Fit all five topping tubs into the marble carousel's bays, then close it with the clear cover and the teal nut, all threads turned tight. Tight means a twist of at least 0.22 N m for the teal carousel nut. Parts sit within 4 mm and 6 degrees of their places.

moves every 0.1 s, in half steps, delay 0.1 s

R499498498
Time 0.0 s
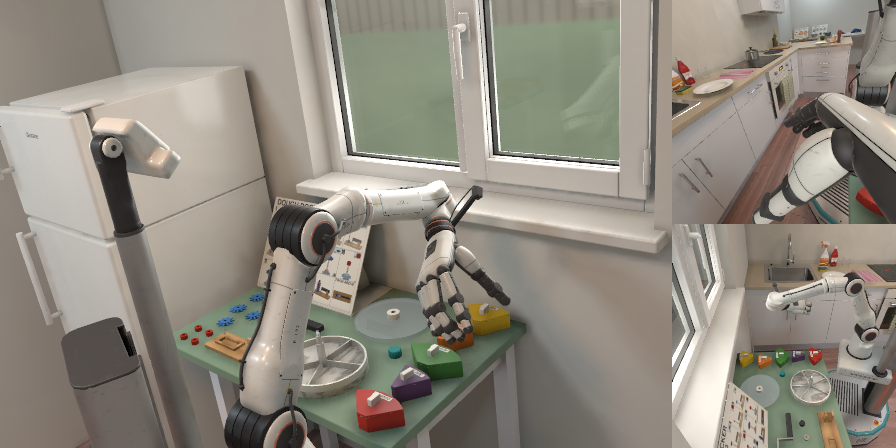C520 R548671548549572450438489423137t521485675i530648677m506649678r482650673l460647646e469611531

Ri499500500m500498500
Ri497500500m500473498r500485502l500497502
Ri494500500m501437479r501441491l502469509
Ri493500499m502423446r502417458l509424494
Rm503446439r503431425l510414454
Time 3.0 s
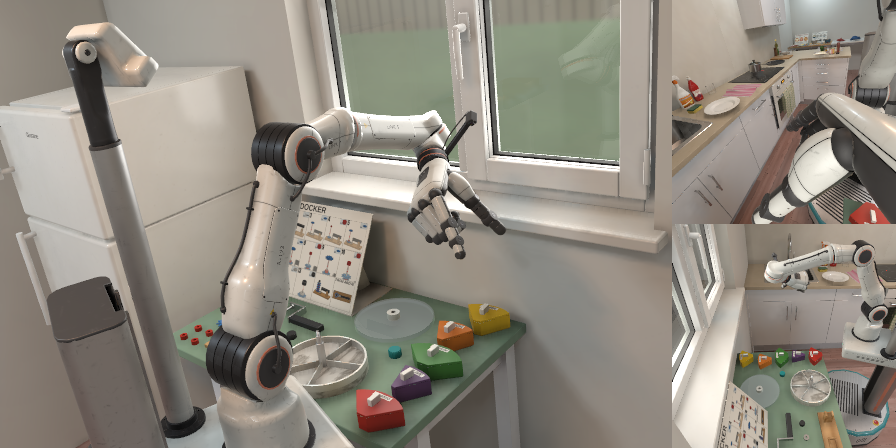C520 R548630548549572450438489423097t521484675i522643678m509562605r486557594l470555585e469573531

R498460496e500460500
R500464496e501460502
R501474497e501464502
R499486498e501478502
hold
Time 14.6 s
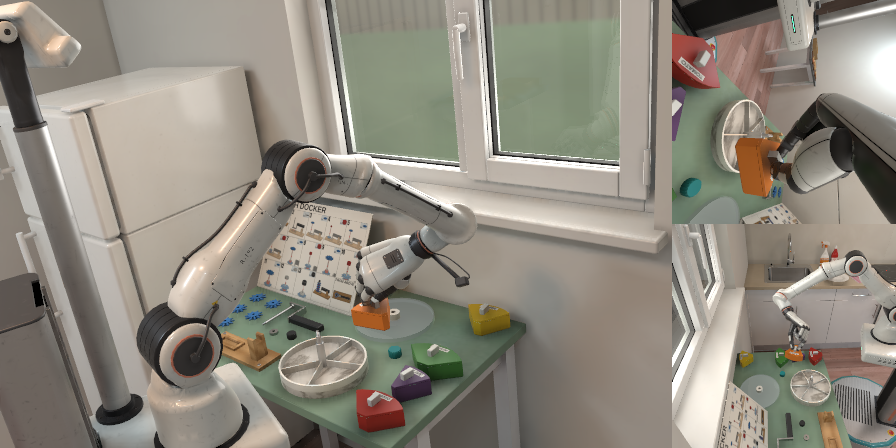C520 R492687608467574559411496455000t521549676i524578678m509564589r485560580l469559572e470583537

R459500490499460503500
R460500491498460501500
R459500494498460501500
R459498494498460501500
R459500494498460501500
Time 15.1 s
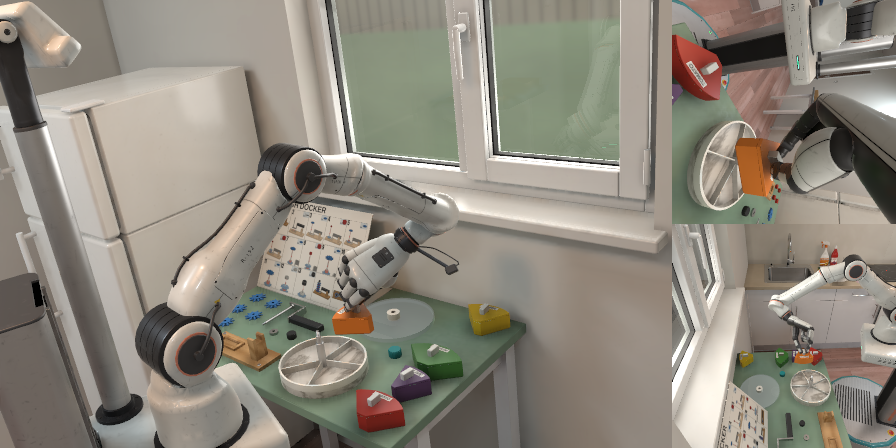C520 R481687604447573543433496425000t521549676i524578678m509564589r485560580l469559572e467586544

R461500495498462501500t502516495r500501499
R461500498498460501500
R462498499500460500500
R462498499500462500500
R463498498500462500500
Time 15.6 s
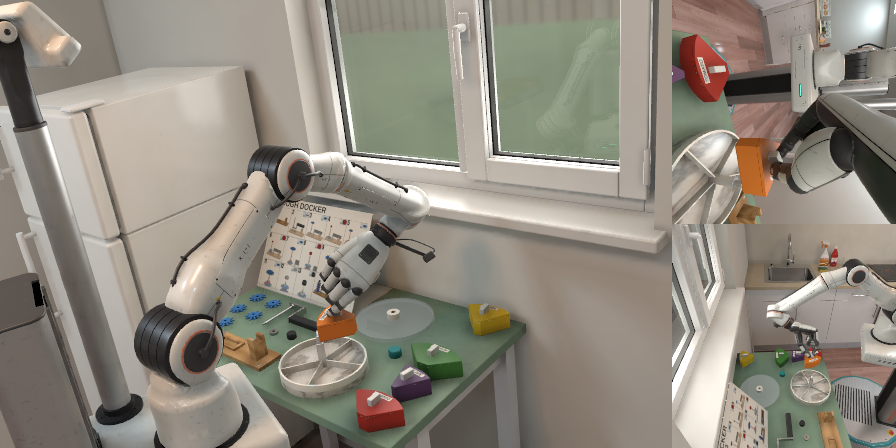C520 R470687603436574521465496407000t521549676i524578678m509564589r486561579l469559572e461588552

R462500501498460501500
R463500503498460501500
R463500503500462500500
R465498502500462500500
R464498505500462500500
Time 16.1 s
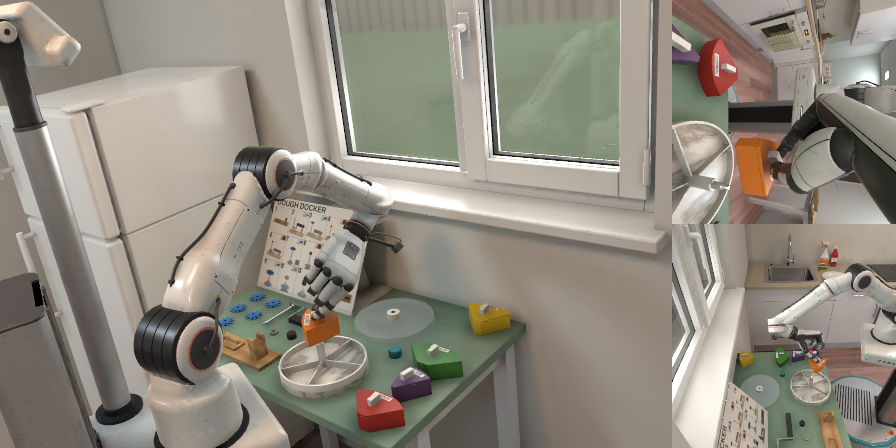C520 R460687602432574496501496400000t521549676i524578678m509564589r486561579l469559572e453589560

R465498507499462498500
R467498506499462498500
R467498506500462500500
R466498508500462500500
R467500510500462500500
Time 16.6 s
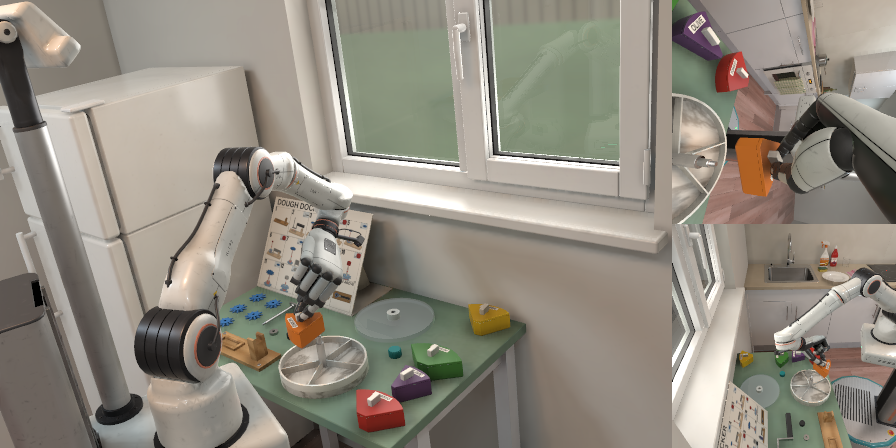C520 R451687603439574472537495407000t521549676i524578678m509564589r486561579l469559572e442589566

R469506509502464499500
R472538507502470499500
R479570506500476500500
R486582503500484500500
R492574502502492499500
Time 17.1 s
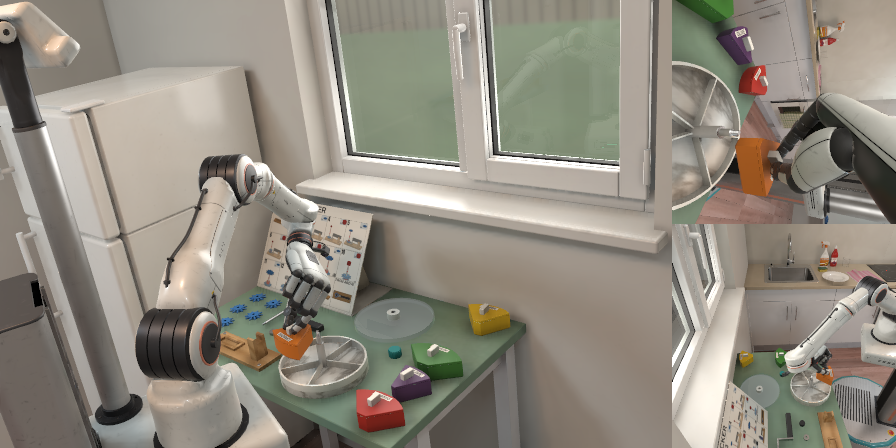C520 R445698605450573454563495422000t521549676i524578678m509564589r486561579l469559572e432594572

R496556500504496498500
R499534498
R499516498
Rt503516495i502485495
hold
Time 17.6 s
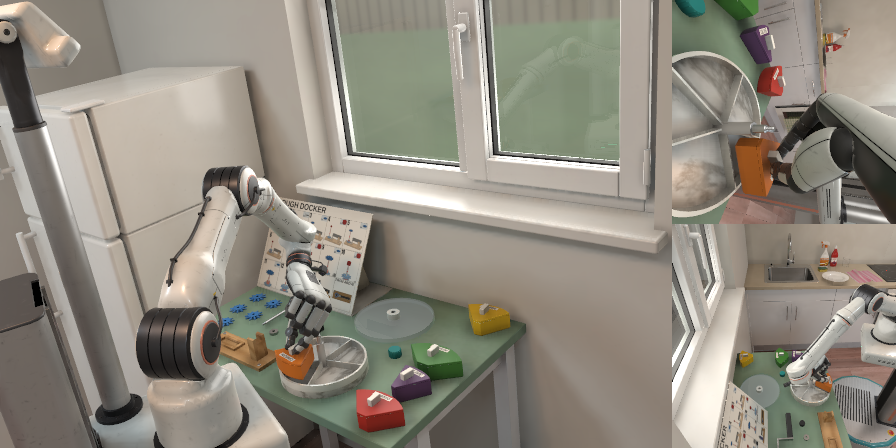C520 R444710606451574453565495424000t522549676i524578678m509564589r486561579l469559572e431601576

hold
hold
R501498497
R504500498500496500500
R507502496497494499500
R505504497496496497500
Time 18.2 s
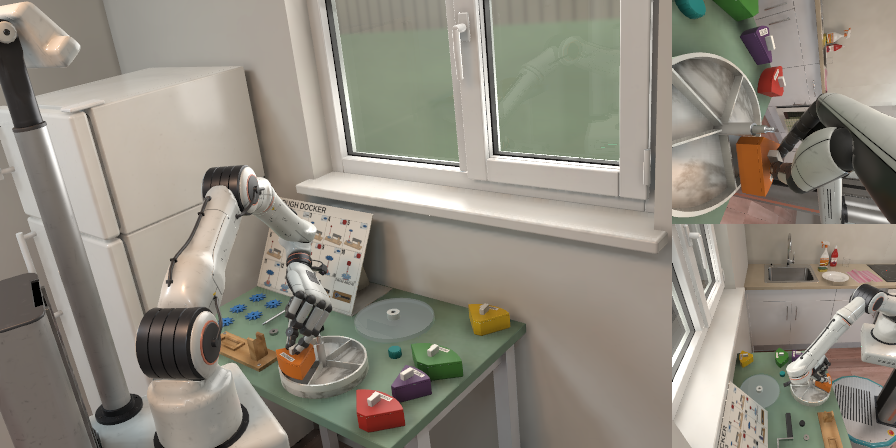C520 R444710606452574453566495425000t522550676i523578678m509564589r486561579l469559572e431601576

R504508498499498498500
R503510496500498500500
R501510497500498500500
R499508498
R499508498
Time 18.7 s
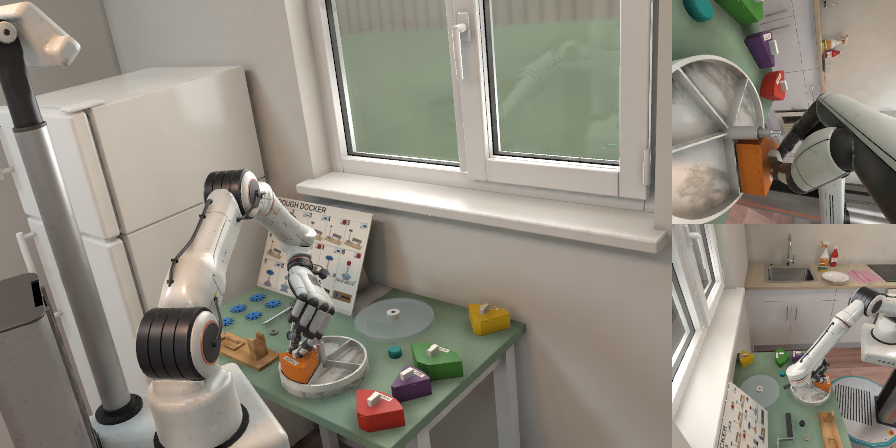C520 R446713606454574450568493427000t522550676i523578678m509564589r486561579l469559572e431603578

R501508497
R501508497
R498510496
R498510496
R499506498
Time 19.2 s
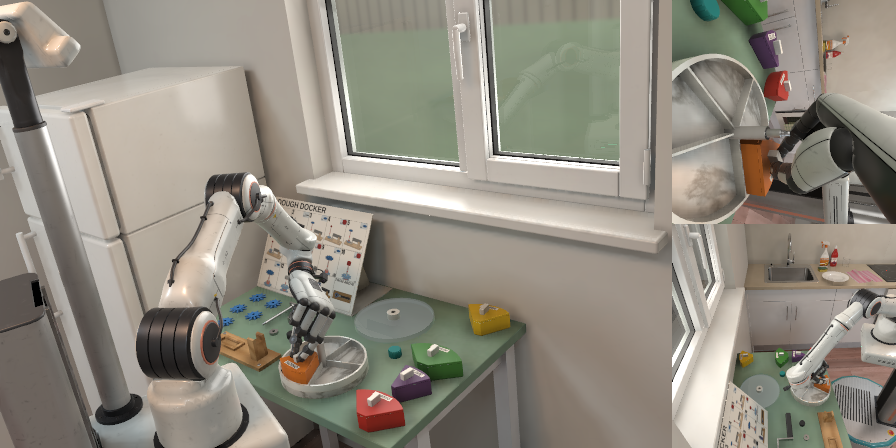C520 R446716606454574450568493427000t522550676i523578678m509564589r486561579l469559572e431605578

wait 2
Rt501514496i502486495
Rt501506498i501494498
R499496498t500499500i500501500
R499494498
R499486498t500499500i500502500
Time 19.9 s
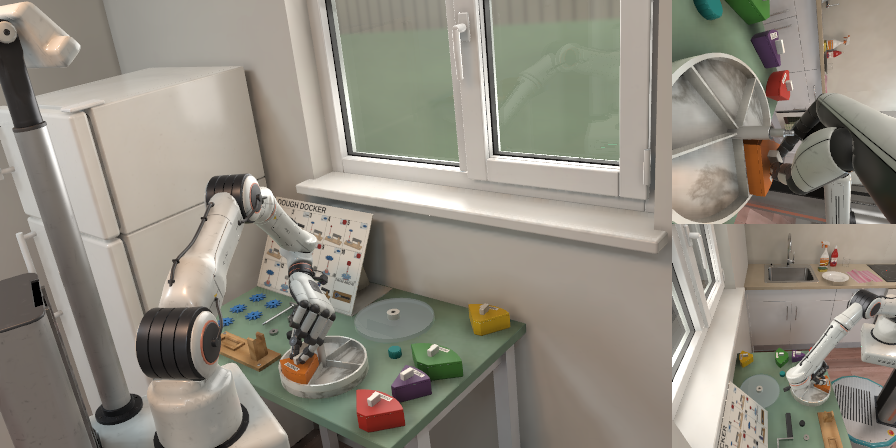C520 R446717606454574451568493427003t522548676i523579679m509564589r486561579l469559572e432606579

R501478497502498499500t500498500i500502500
R504470498505492502500t500496500i499504500
R507466496506484504500t500491500i498512500m500497505r500498506l501498505
R513476498507474505500t500487500i499516500m500499505r500498505l500498504
R517492498507468505500t500491500i499513500m500499510r500497510l501497508
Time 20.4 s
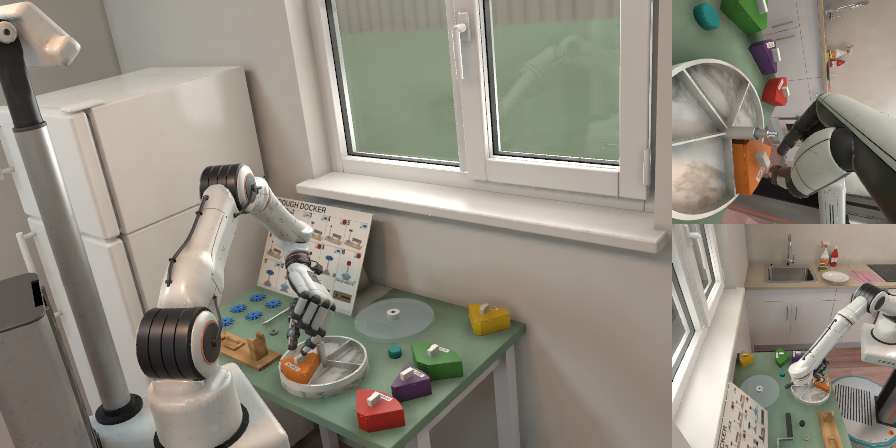C520 R447710606457575450574498433013t522541676i522588678m509562592r486559583l469558575e430600576

R518498500505464506500t499496500m500500506r500500506
R518498500505464506500r500500505l501500504
R520498499505464506500t500501500m500500503r500500503l501500502
R520498499504464507500l500500503
R520498499504464507500m500500503r500499502
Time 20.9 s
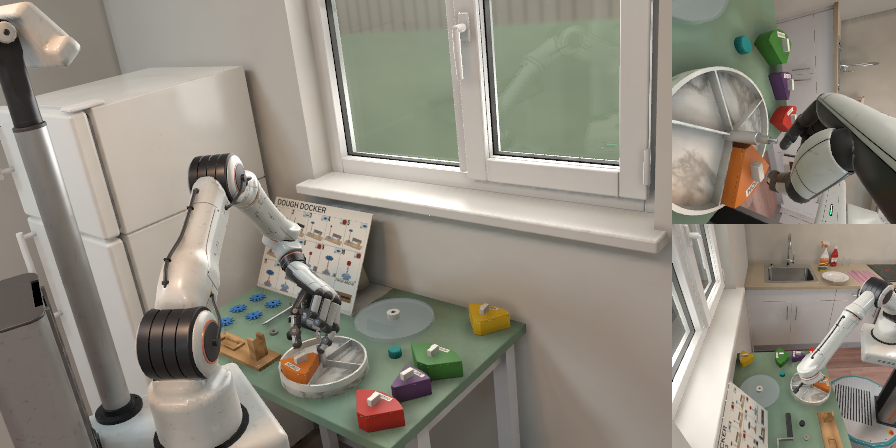C520 R453710605471575441592506462024t521535676i522598678m509562600r486558591l470556582e427593573

R520498499504464507500m500500503r500499502l500500502
R520496499504464507500m500500503
R520496499504464507500m499500503
R520498499505464509500
R519498497503464510500
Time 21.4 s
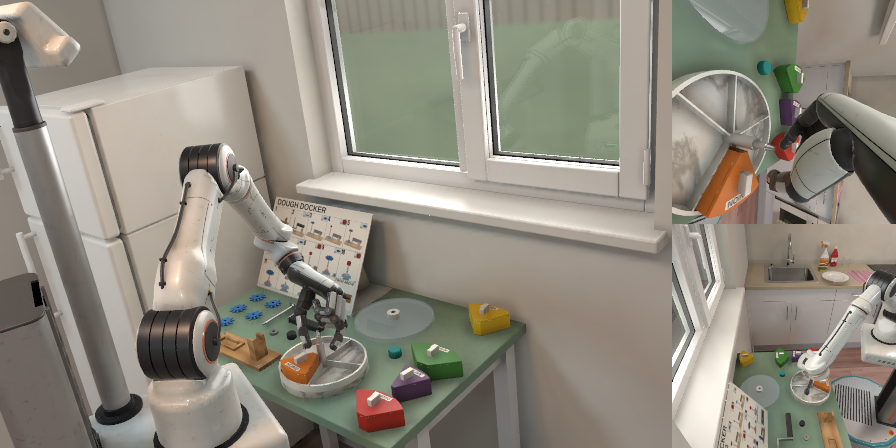C520 R460710606486574434599515497023t521535676i522598678m509561604r486557594l469556585e425586569

R521498496502466508500
R521498498504464507500
R521498498505464509500
R523496497503464510500
R525496496503466510500
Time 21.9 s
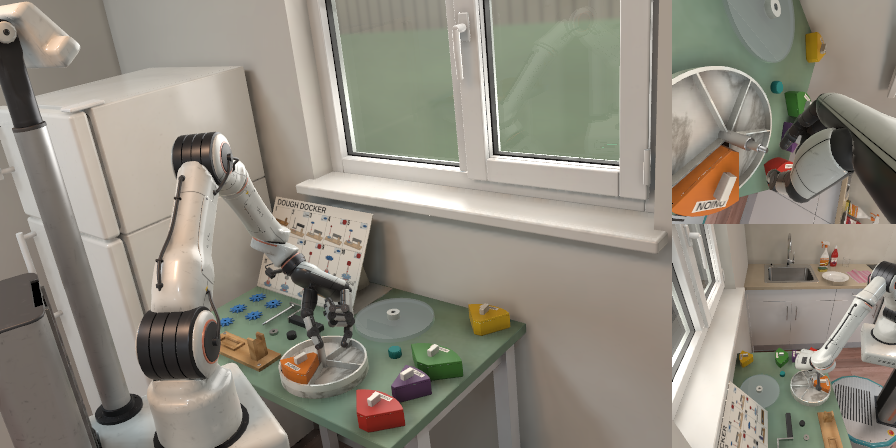C520 R467710605502574433592524530023t521535676i522598679m508561605r486557594l469556585e424579563

R525498496503466510500
R523498497504464507500
R525496496505464509500
R526496494505466509500
R527498495505466509500
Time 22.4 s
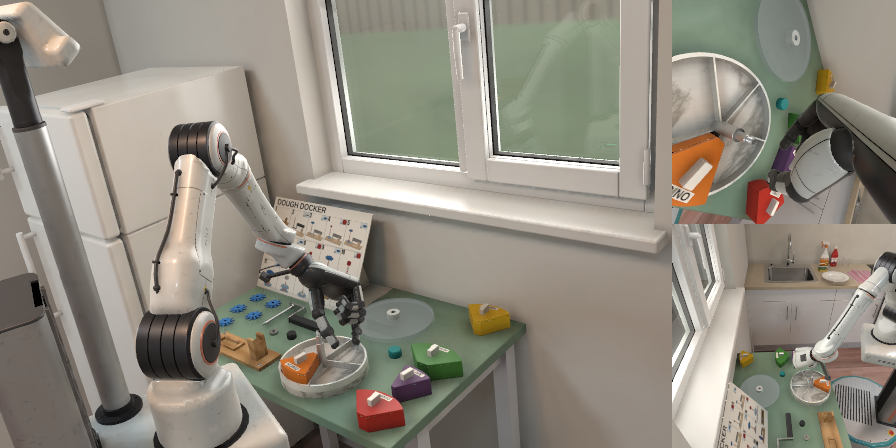C520 R475710605518576438574532560023t521536676i522598679m508561605r486557594l469556585e426572555

R527498495505464509500
R529496494505464509500
R530496494507466510500
R532496493509466509500
R532496493508464507500
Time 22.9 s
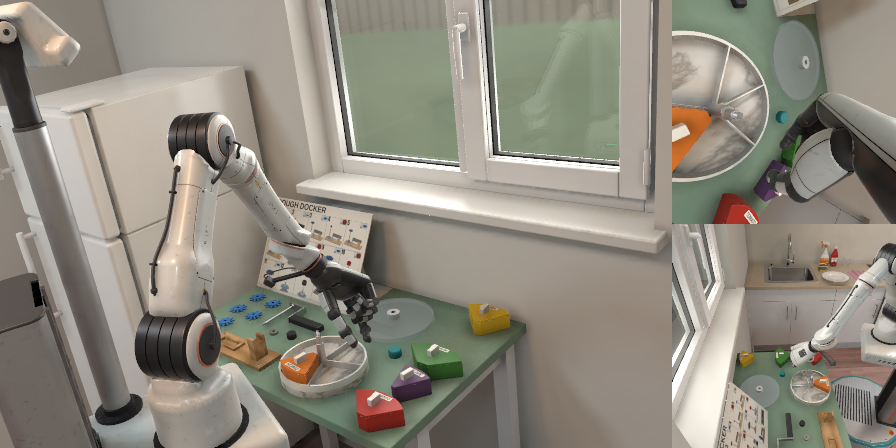C520 R483710605531580449546534582023t521536676i522598679m508561605r486557594l469556585e430567547

R534496492508464507500
R534496492510466506500
R534498492510466506500
R536498491510466506500
R538496492512466505500
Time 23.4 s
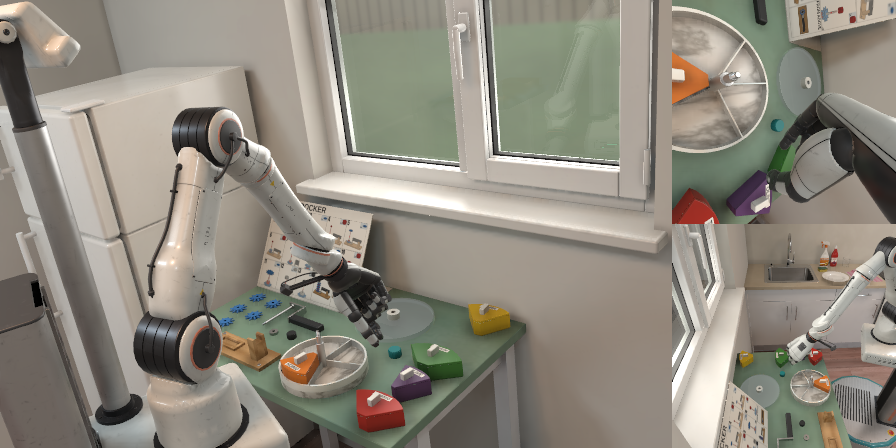C520 R493710605541585467513530595023t521536676i522598679m508561605r486557594l469556585e435563538

R538496492513466503500
R538498492514466502500
R540498491514466502500
R539498489514466502500
R539500489515466499500
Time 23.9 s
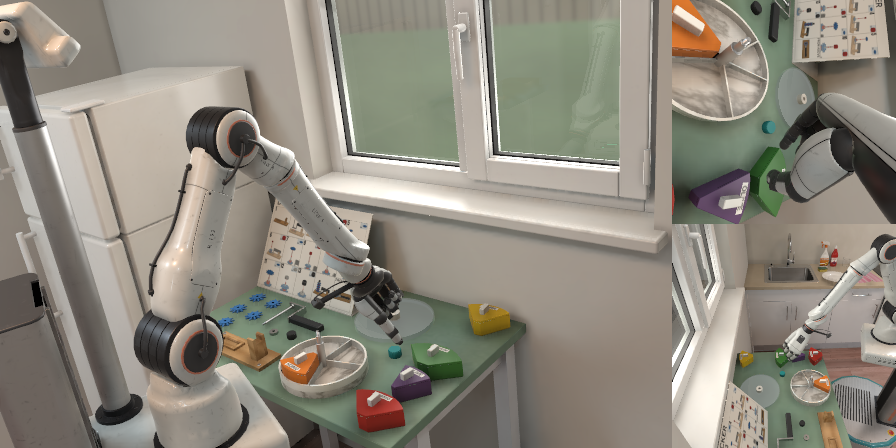C520 R504710604546588493480519596023t521536676i522598679m508561605r486557594l469556585e443563532

R539500489517466498500
R538500492517468498500
R539502489516470496500
R540502491518470495500
R537502490520468494500
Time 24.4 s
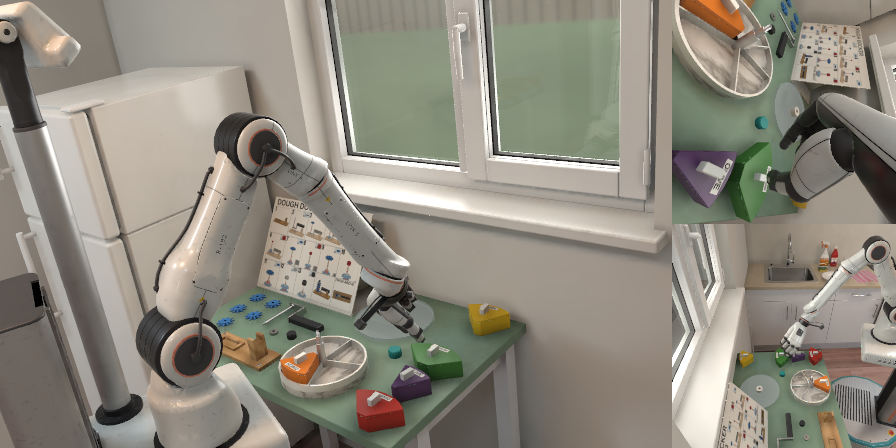C520 R515710604547586521450506587023t521536676i522598679m508561605r486557594l469556585e454567528

R536502491519468493500
R536502491518470491500
R530502494516474492500
R524504494512480494500
R513514495508490498500
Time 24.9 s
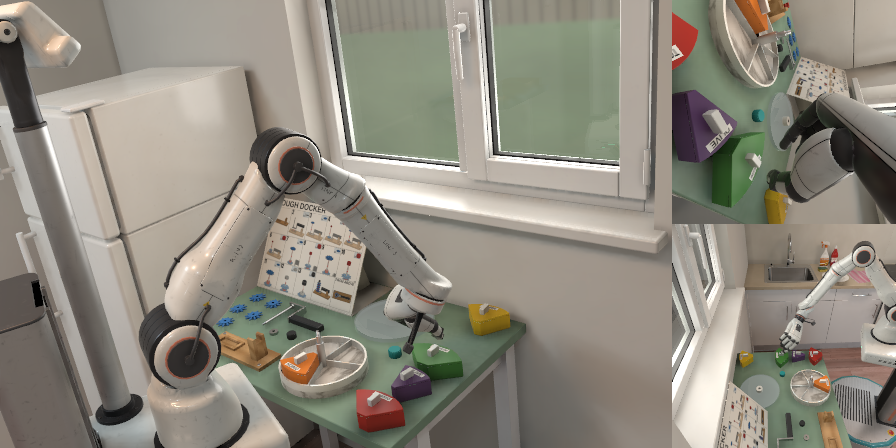C520 R524710603543577548428497569023t521536676i522598679m508561605r486557594l469556585e468575525

R505524497503496501500
R500518500
Rl501500500
hold
hold
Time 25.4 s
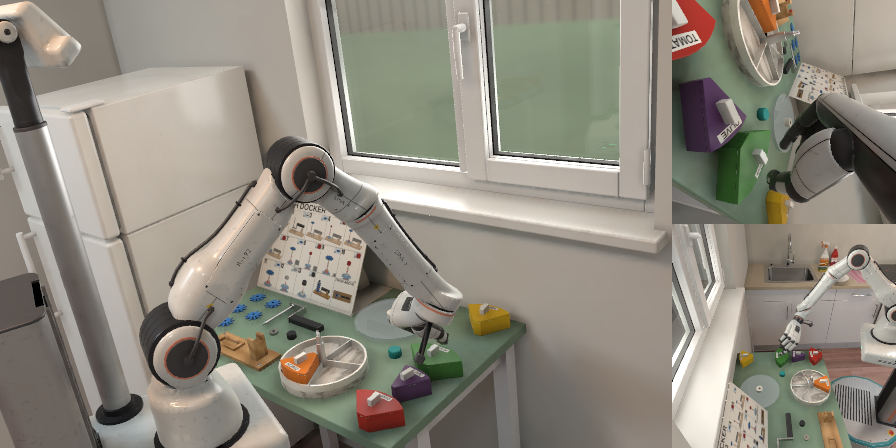C520 R525714603541576551425496567023t521536676i522598679m508561605r486557594l470556585e472579526

R497512499t500502500i500496499
R497528499t500504500i500493499
R497532499i500494500
R497526499t500504500i500496500
R497516499t500503500i501496500
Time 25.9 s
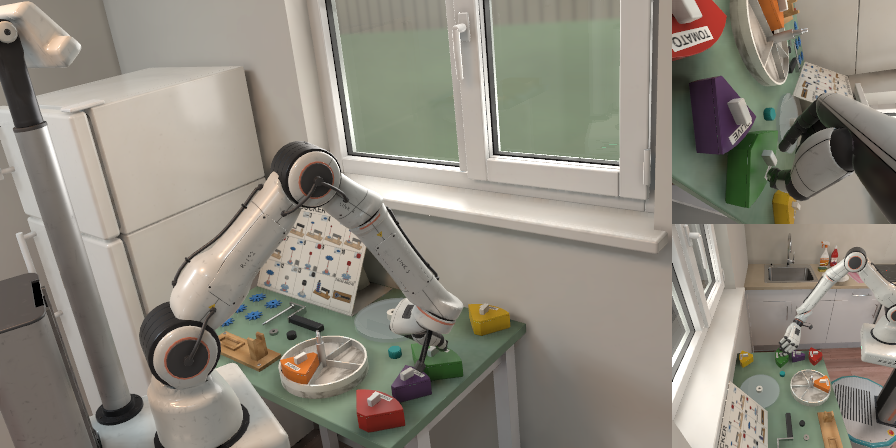C520 R525719604541576551426496567017t522539676i522593678m508561605r486557594l470556585e475582527

R499510498498500501500t500503500i501495500
Rt500503500
Rt499504500i500495500
Ri500495500
Rt499504500i500495500
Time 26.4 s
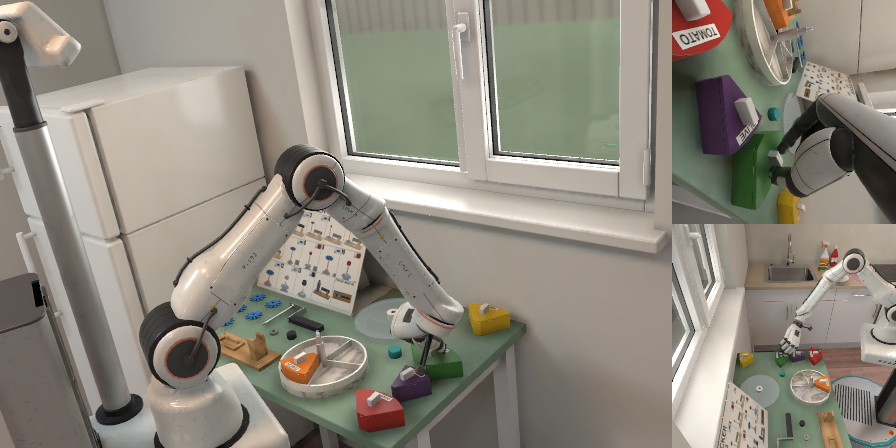C520 R525722604541576550426496567009t521544676i523586678m508562605r486557594l470556585e476584528

Rt500504500i500495500
Rt500504500i500495500
Rt500504500i500495500
Rt500504500i499499500
Rt501503499i501495498
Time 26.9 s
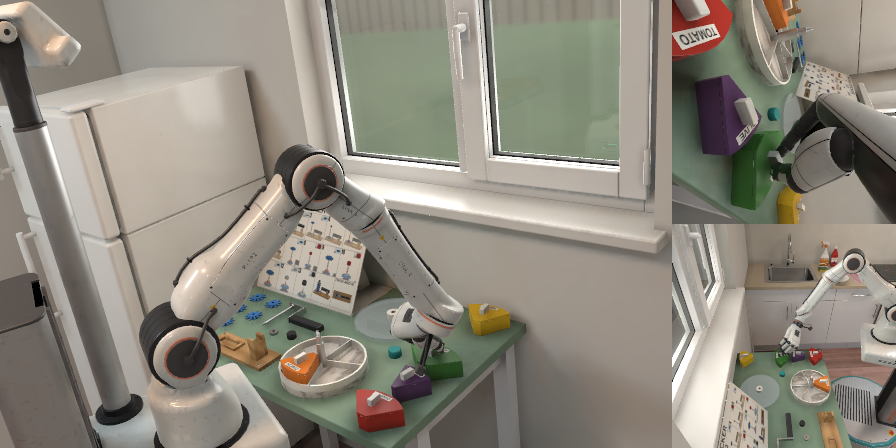C520 R525722604541576550426496567001t521549677i523580679m508562605r486557594l470556585e476584528

Rt501509497i502489496m501500496r500501497l500500497
Rt502515495i503483494r500500496l501500496
Rm500500495r500500496
R497496499t501516495i502484494m500500495r500500496l501501496
R495486498500498500500r500500496
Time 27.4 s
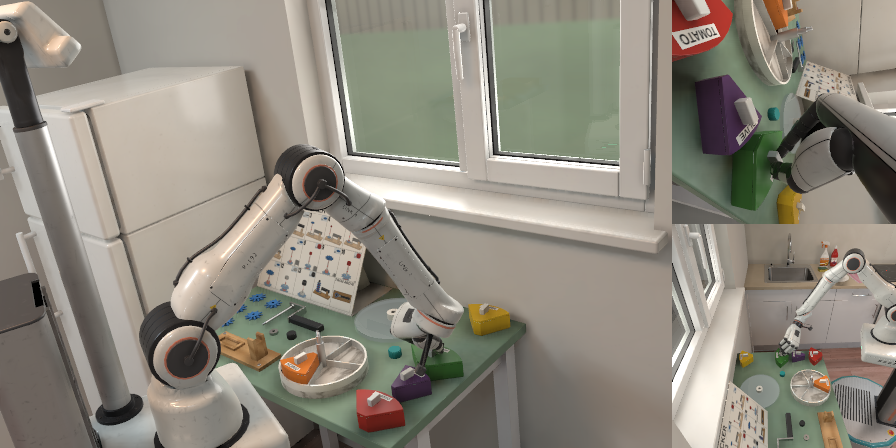C520 R525722604541576550426496567000t521550676i523578678m509562600r486557589l470556581e476584528

R491470500502496499500m500500496r500501496l501501497
R485448501502492499500m500500496r500501496l500501497
R477432503500486500500
R468414507498480501500t502516495m500500496r499501496l500501497
R460406509498474501500m500500496r499501496l500501497
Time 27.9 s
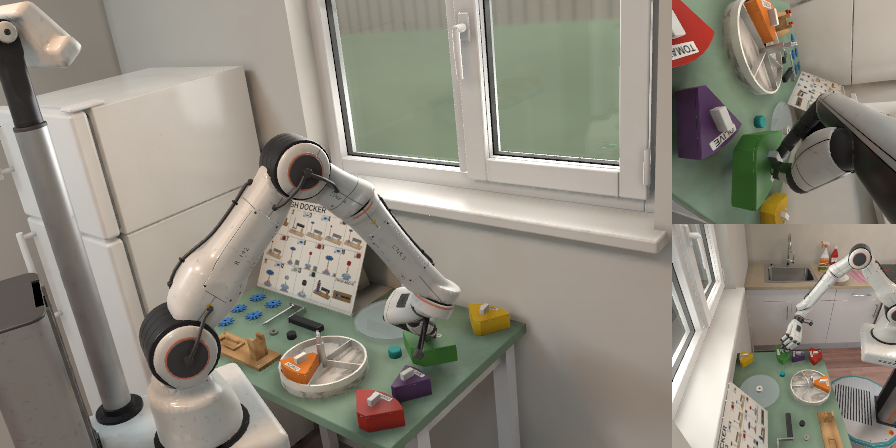C520 R520709604537576554420496560000t521550676i523578678m509562594r486558584l470558576e471578526

R454406510500470500500
R448414513501466502500m500501497r500502498l500501498
R445434515501464502500
R443460516499462503500
R440484515499462503500
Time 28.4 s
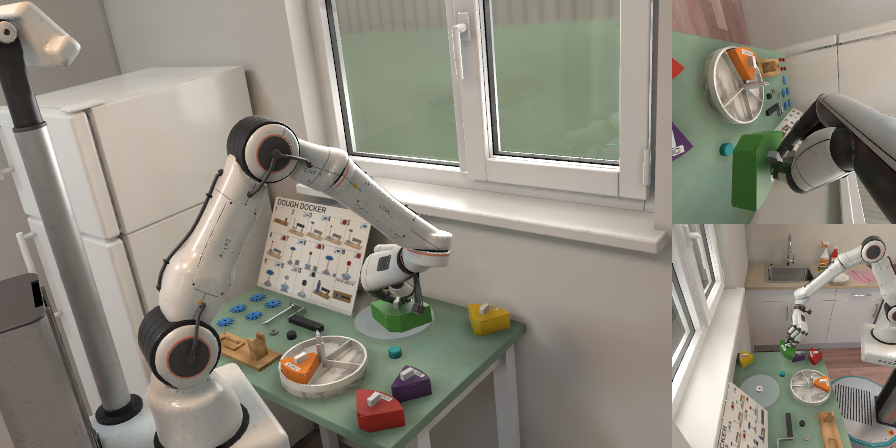C520 R506688608520576562406497534000t521550676i523578678m509563589r486560580l469559572e460568524

R441494517501462502500
R440498515501462502500
R440498515500462500500
R438498516500462500500
R441498517501462502500
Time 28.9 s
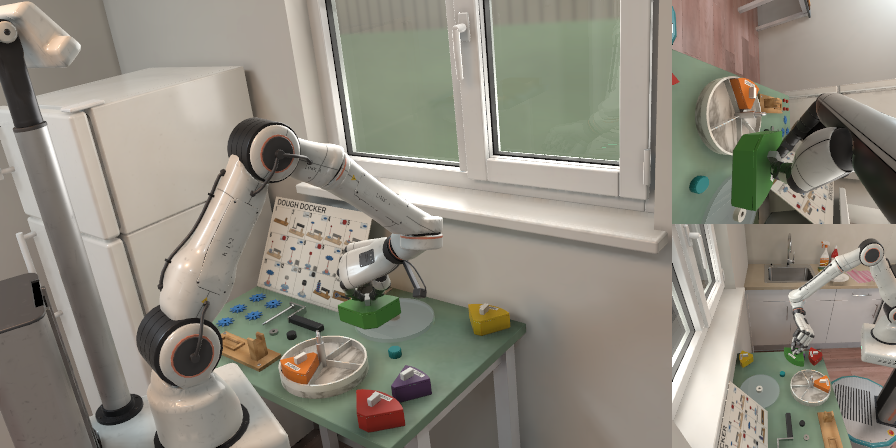C520 R488687613497577564400497499000t521550676i523578678m509563589r486560580l469559572e459570530

R444498517501462502500
R443498516499462503500
R439498517498462501500
R439498517500464500500
R440498519501464502500
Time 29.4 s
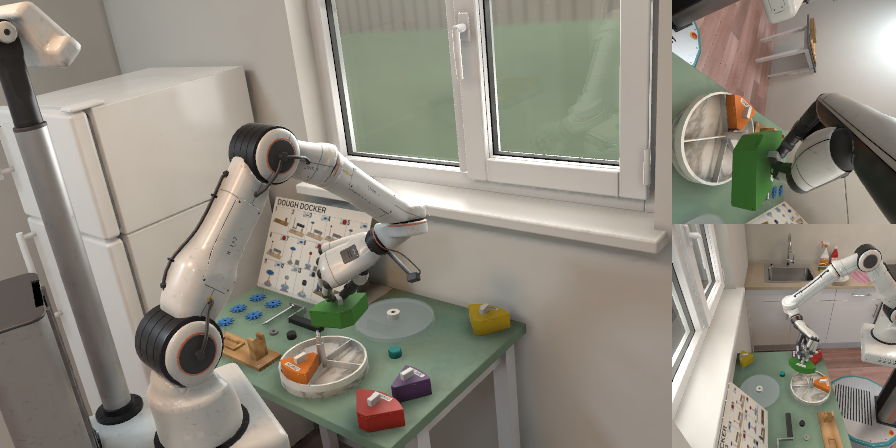C520 R471687618474577558407496463000t521550676i523578678m509563589r486560580l469559572e457574539

R441498517501464502500
R441498517500464500500
R439498517500462500500
R440498519500462500500
R442506518500464500500
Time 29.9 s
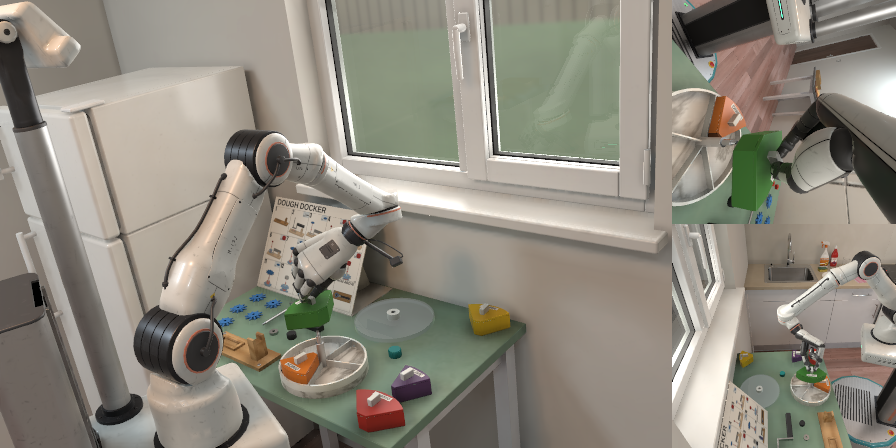C520 R453687623455577545426496433000t521550676i523578678m509563589r486560580l469559572e453578549

R451540514501472502500
R463574510501478502500
R478582505501488502500
R491570500502496499500
R498552496
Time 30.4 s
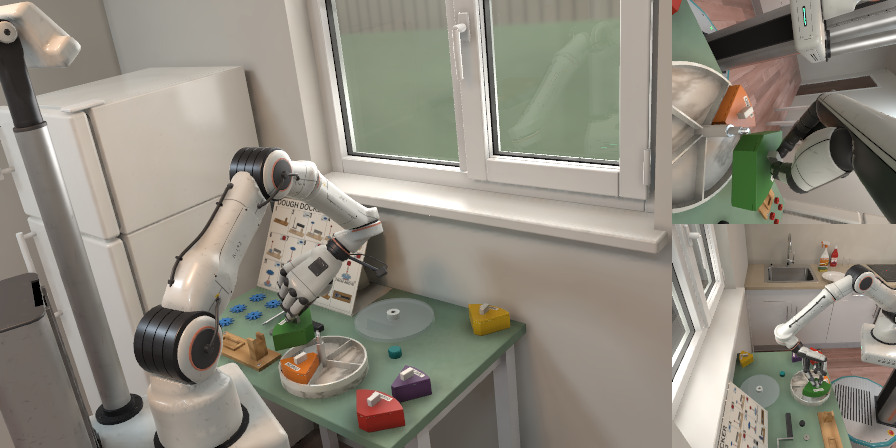C520 R443703626446577534442495419000t521550676i523578678m509563589r486560580l469559572e451590561

R500534496
R501514497
hold
hold
hold
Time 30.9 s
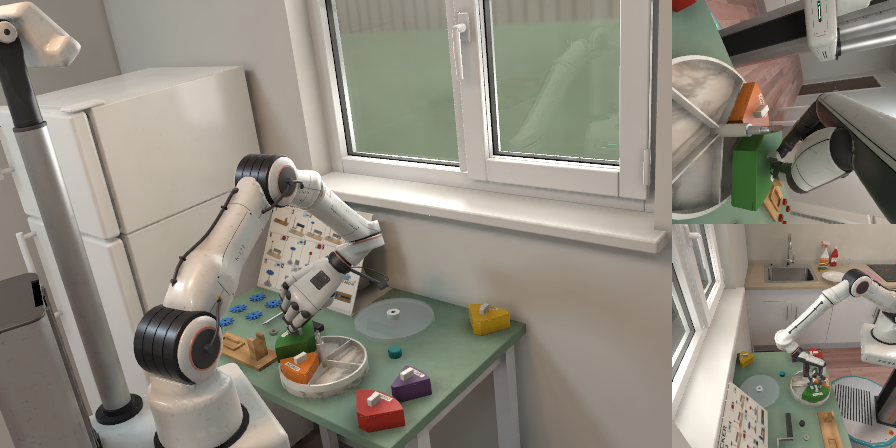C520 R443709626446577535442496419000t521550676i523578678m509563589r486560580l469559572e452594564

hold
R502500495
R505502493
R507504492498500501500
R506506495
R503508496
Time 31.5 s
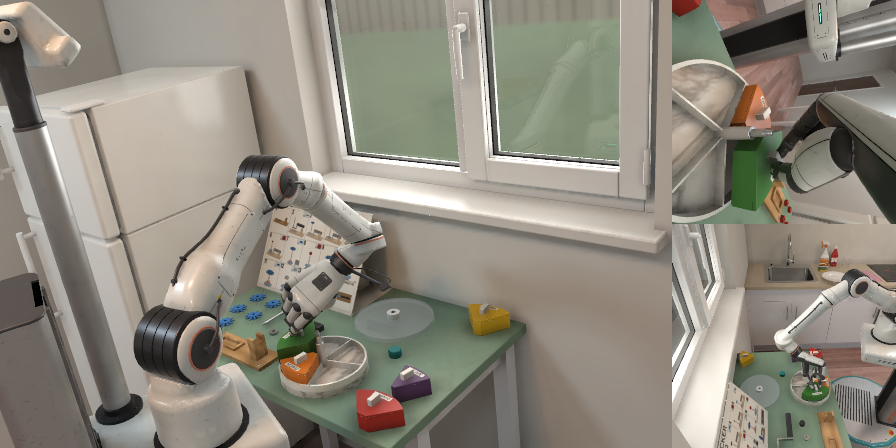C520 R444711625446577534442495419000t521550676i523578678m509563589r486560580l469559572e453594564

R502508495
R500508496
R499508498
R499508498
R501508497
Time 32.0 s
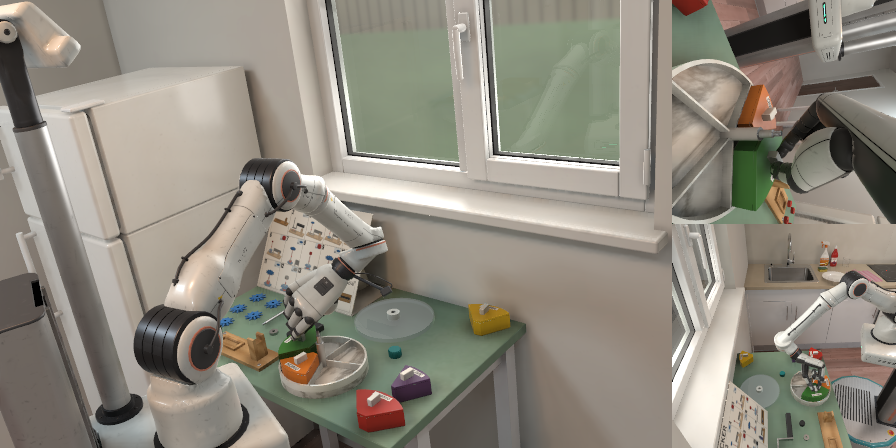C520 R444714625446577534442495419000t521550676i523578678m509563589r486560580l469559572e454597565

R501508497
R499508498
R498508496
R498504496
hold
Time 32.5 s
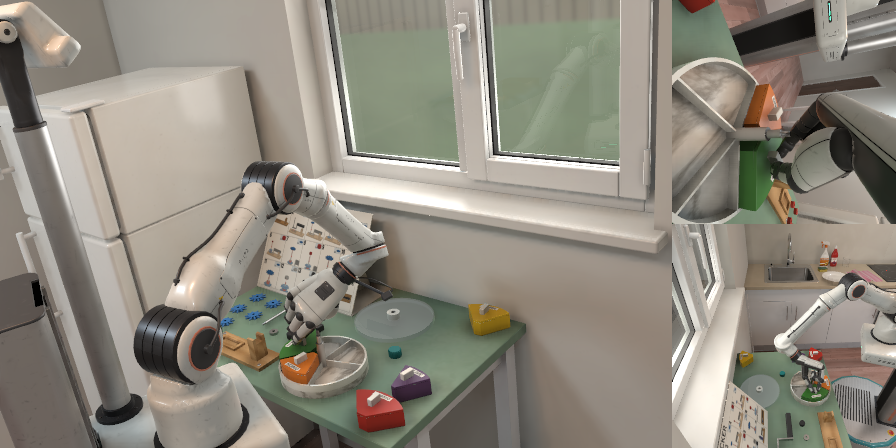C520 R444717625446577534442495419000t521550676i523578678m509563589r486560580l469559572e454598566

hold
Rt501512497i502489497
Rt500503499i500497499
R502496499t500499500i500501500
R502494499t500499500
R502486499500502500500t500499500i500502500
R504476498t500498500i500502500
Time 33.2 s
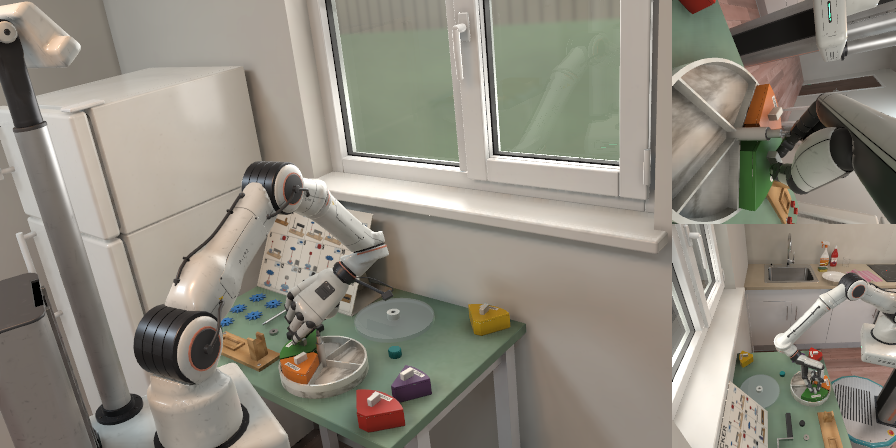C520 R445716625446577534442495419003t521548677i523580678m509563589r486560580l469559572e454598565

R514456497500506500500t500494500i499509500m500500503r500499502l500499502
R525438501500510500500t500489500i498514500m500500506r500499505l501498505
R542422503500516500500t500488500i498515500m500499505r500499505l501496506
R556422505501522502500t500493500i499509500m500499509r500498509l501498507
R575448507502530504500m499500506
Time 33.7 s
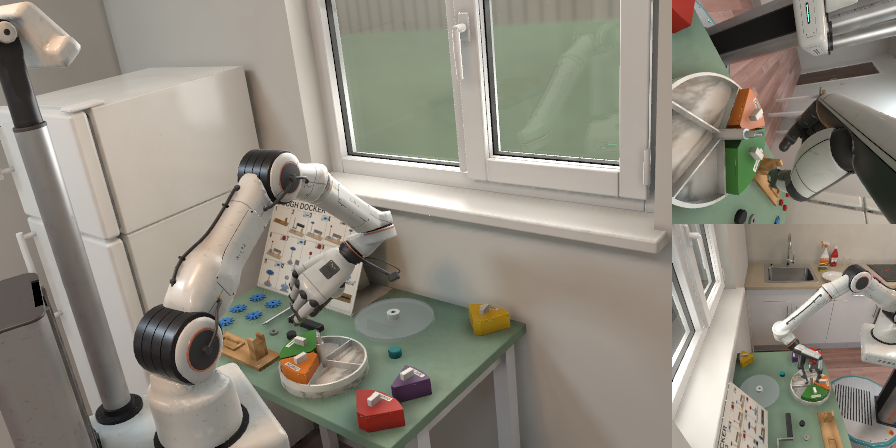C520 R452701627451578540433496426022t521536677i521596678m509563595r486559585l469556578e455591560

R587478507502534504500m499501505r500499506l500501504
R592494509503536501500m500500503l500500503
R591498512503538501500m500500503r500500503
R591498512503538501500m500500503
R593500511503538501500m500500503l501500501
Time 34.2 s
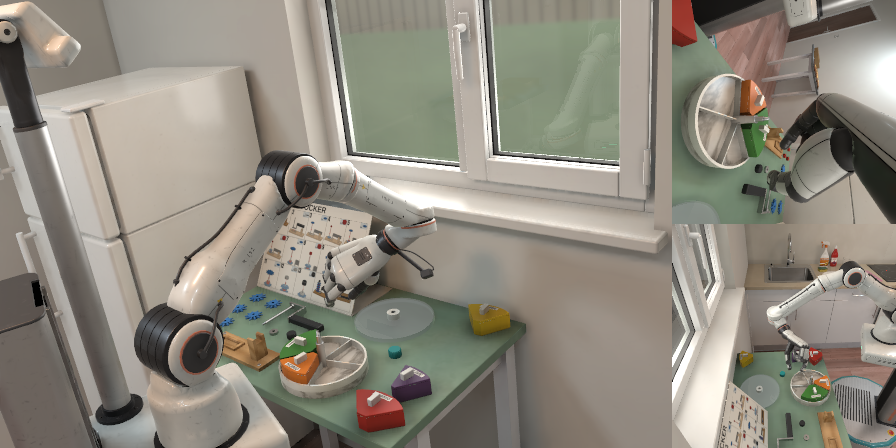C520 R477696631465576555413495452024t521535677i521598678m509562602r486557593l469556584e465591552

R590500510504538498500
R590500510504538498500m500500502
R591500512504538498500
R591502512504540498500
R590498515504540498500
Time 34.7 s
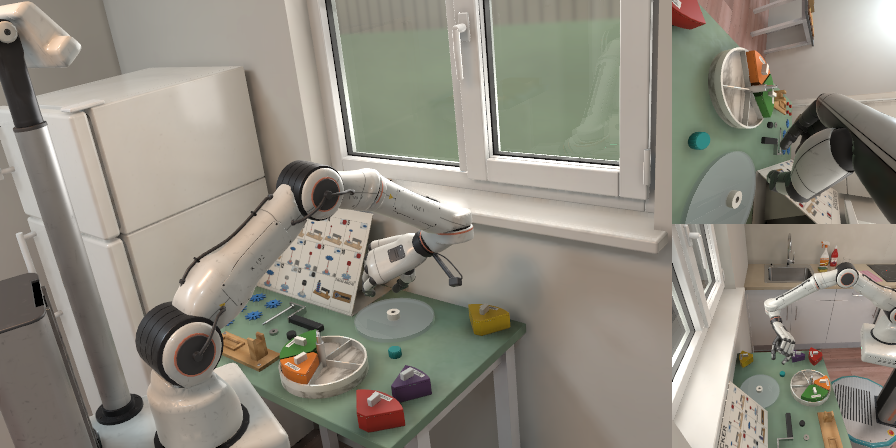C520 R504696635486575565401495485024t521535677i521598678m509562605r486557594l470556584e474596547

R592498514504538498500
R592500514504538498500
R590500513504538498500
R590500513503538496500
R590498515503540496500
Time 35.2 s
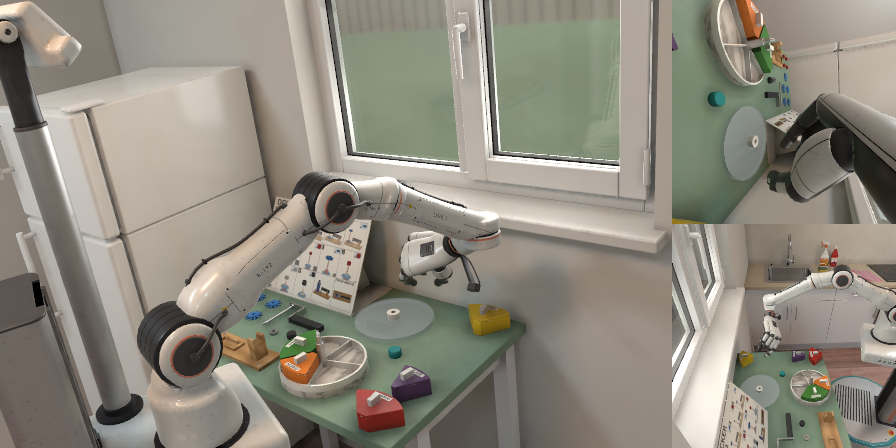C520 R531696639509574567402494520024t521535677i521598678m509562605r486557594l470556584e480602542

R590500515503540496500
R591502516503540496500
R582524516503536496500
R572546513503532496500
R551562508503524496500
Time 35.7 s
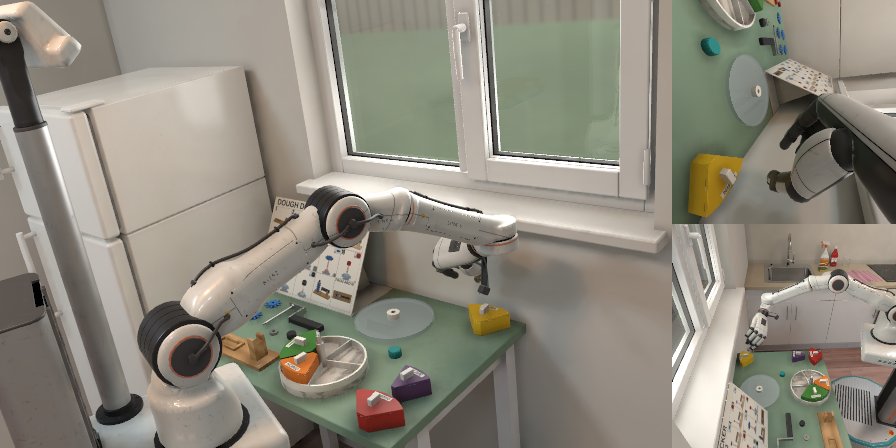C520 R556699644532573560415495552024t521535677i521598678m509562605r486557594l470556584e484609541

R533564503502516495500
R516552501
R507536501501504497500
R502518499
R499506498
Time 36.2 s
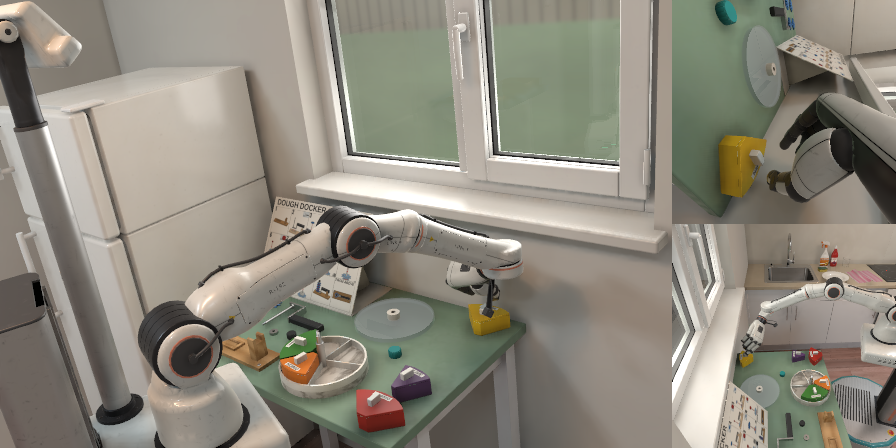C520 R563713645539572557420495560024t521535677i521598678m509562605r486557594l470556584e488620543

hold
hold
R499514498t501505500i500494500
R501528497
R501534497502502499500t500505500i500494500
R501524497502502499500t500504500i500493500
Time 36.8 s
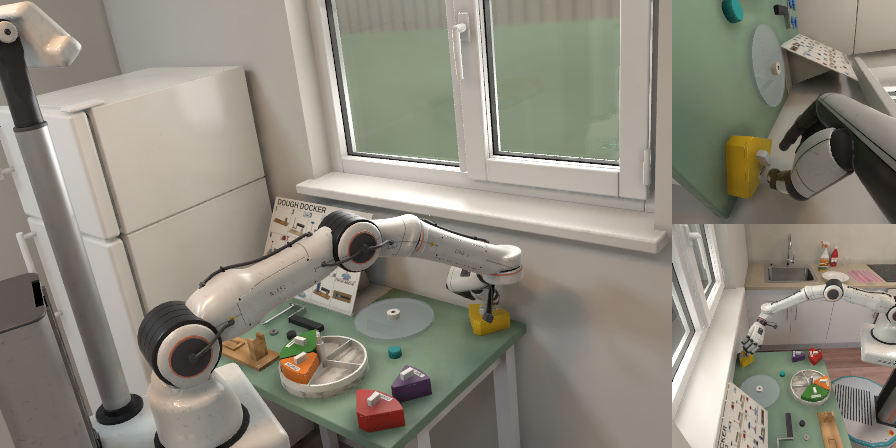C520 R563717645539572557420496560018t521539677i522594679m509562605r486557594l470556584e488623543

R498516496t500504500i501493500
R499508498t500504500i501493500
Rt500504500i501493500
Rt500504500i501493500
Rt500504500i501493500
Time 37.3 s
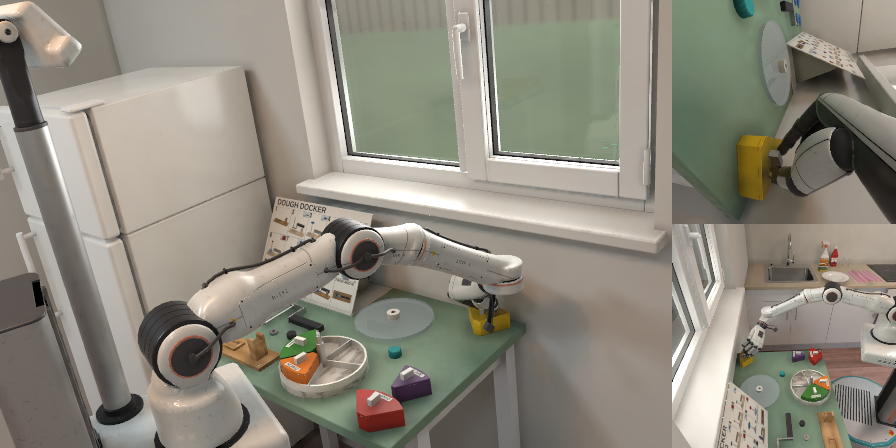C520 R564722645540572557421496561007t522545677i523584679m509562606r486557594l470556584e489626543

R499498498t499504500
Rt500505500i500499499
Rt500504499i500494498m500500499r500500499
Rt501509497i501488496m500500496r500500496l500500497
Rt502514495i503481494m500499495l501500496
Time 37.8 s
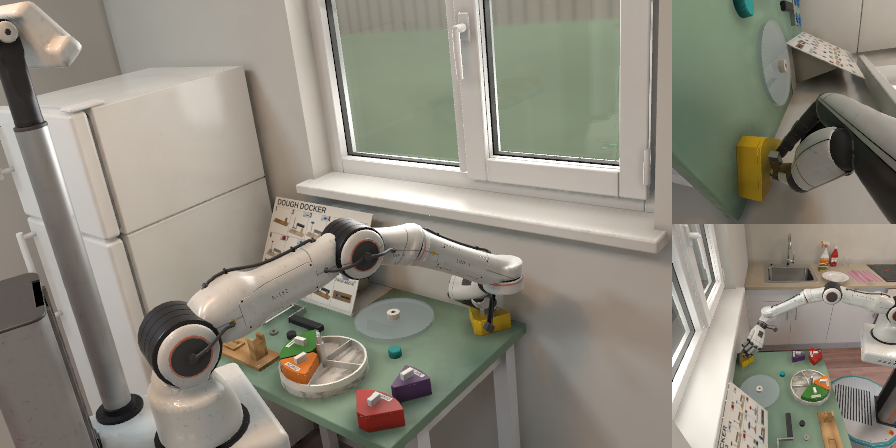C520 R564722645540572557421496561001t521549677i523580679m509562605r486557594l470556584e489626543

Rt502515495m500500495r500500496
Rt502517495i503482494m500500495r500500496l501501496
Ri503483494m500500496r500500496
Rm500500496r500500496l501501497
R498496496m500500496r499501496l500501497
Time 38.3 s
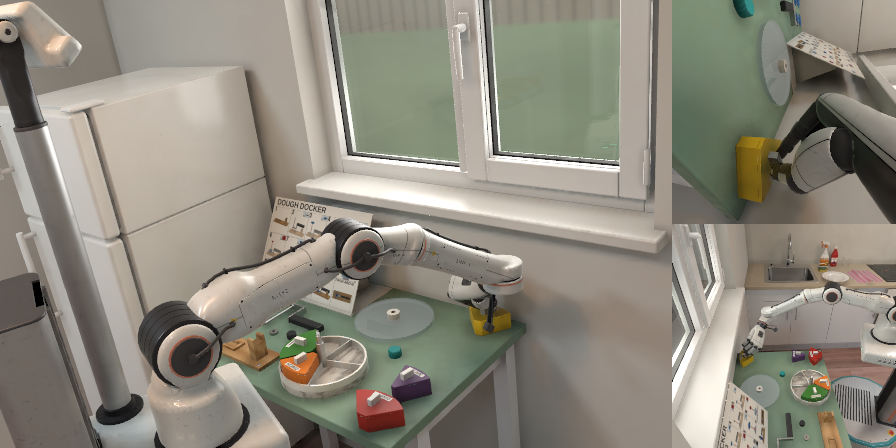C520 R564722645540572557421496561000t521548677i523577679m509562597r486557587l470557578e489626543

R495484496
R492468497m500500496r500501496l500501497
R484446495500504500500
R474432493500506500500m500501497r500501497l500501497
R454438490500510500500
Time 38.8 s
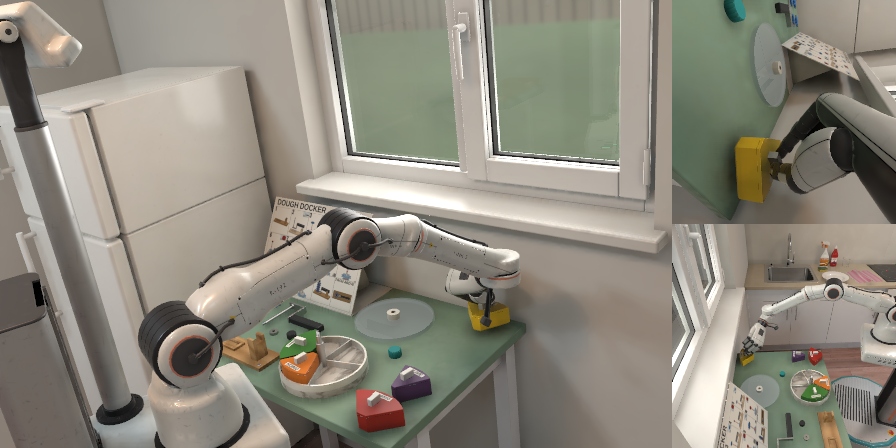C520 R562716644541571557421496562000t522548677i524577679m509562592r486558582l470558574e487618543

R435458484500514500500m500502498r499502499
R422478479500516500500
R413490479498518501500
R405498477498520501500r500502499
R394498473498522501500
